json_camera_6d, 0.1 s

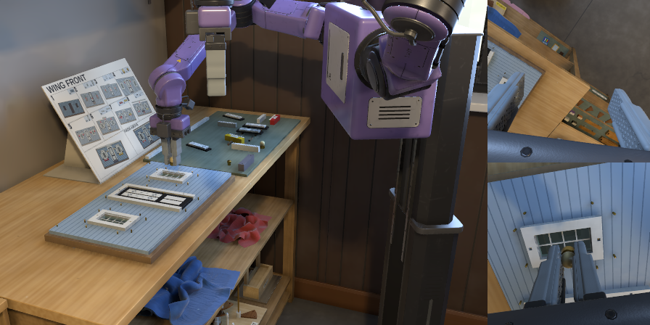R -191 -8 1427, 1 92 38, 94 11 -31, 15. L -46 -137 893, 1 93 37, 6 37 -93, 94. Base. Camera 600, -1 -93 -37
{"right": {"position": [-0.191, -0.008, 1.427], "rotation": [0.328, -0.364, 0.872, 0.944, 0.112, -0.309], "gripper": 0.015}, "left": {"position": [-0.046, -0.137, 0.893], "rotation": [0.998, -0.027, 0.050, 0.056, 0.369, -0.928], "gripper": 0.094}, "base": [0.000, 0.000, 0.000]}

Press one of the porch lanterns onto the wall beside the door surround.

{"right": {"position": [-0.234, 0.014, 1.391], "rotation": [0.361, -0.353, 0.863, 0.933, 0.133, -0.336], "gripper": 0.000}, "left": {"position": [-0.046, -0.137, 0.894], "rotation": [0.998, -0.028, 0.050, 0.057, 0.370, -0.927], "gripper": 0.094}, "base": [0.000, 0.000, 0.000]}
